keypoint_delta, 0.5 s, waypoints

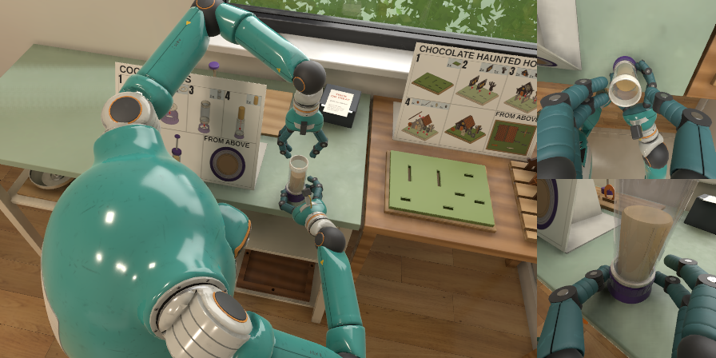R 97 928 706, -30 33 89, 92 -16 37, 57, tips 0 -28 147, 12 54 146, -12 40 147. L 105 791 729, 1 100 0, 99 -1 -13, 46, tips 0 32 145, 12 -31 147, -12 -31 147. Base. Camera 954, 2 78 63, 100 -3 0

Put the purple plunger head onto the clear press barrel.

R500500500514497506486502494t500515496i500500500m500477496 L490491656504501521496501479t500501500i500499500m500499500 B500500500
